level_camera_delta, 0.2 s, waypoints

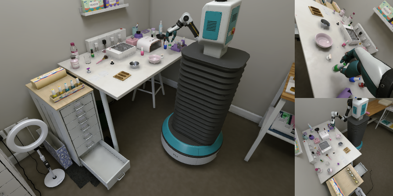R 209 574 1546, -5 100 0, -100 -5 -2, 9, tips 15 36 124, 23 61 125, 6 59 125, -10 40 59, -21 40 54. Base. Camera 1456, 1 62 78, 100 -1 0

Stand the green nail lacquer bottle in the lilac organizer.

R512467522500512500491t502516494i499491497m500492497r500501498l500500498 B500500500
